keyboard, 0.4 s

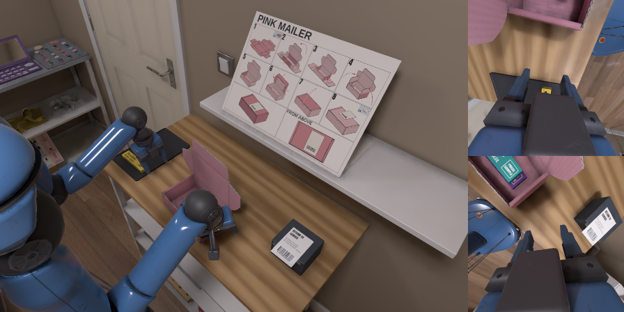R -35 801 521, 18 93 31, 94 -25 21, 56. L -287 848 836, 11 99 8, -74 14 -66, 64. Base. Camera 1808, 0 70 72, 100 0 0

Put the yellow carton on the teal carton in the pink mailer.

L> a82 f14 w76 k2 q4 j1
